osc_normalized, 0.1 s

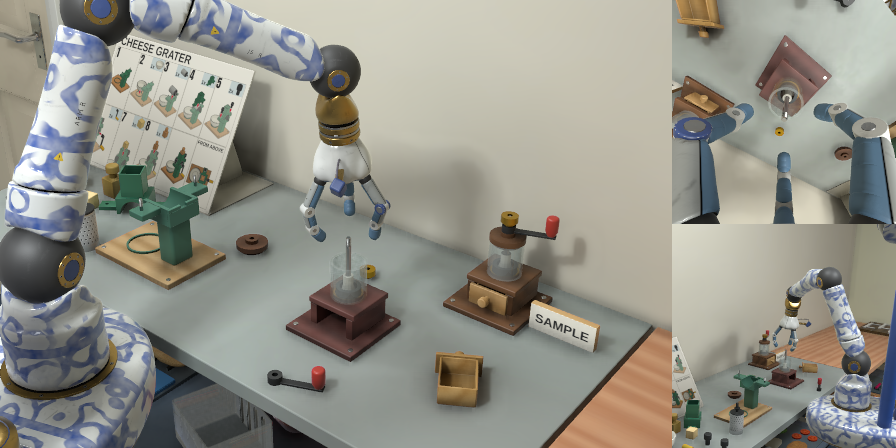R 387 -314 1047, 9 -5 -99, 23 97 -3, 77, tips 0 -47 146, 40 23 146, -40 23 146. Base. Camera -769 -728 1708, 82 31 -47, 35 -94 0

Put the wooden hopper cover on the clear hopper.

[0.085, 0.058, 0.008, 0.002, 0.006, -0.033, -0.09, 0.000, 0.000, 0.000, 0.000, 0.000, 0.000, 0.000, 0.000, 0.000, 0.000, 0.000, 0.000]
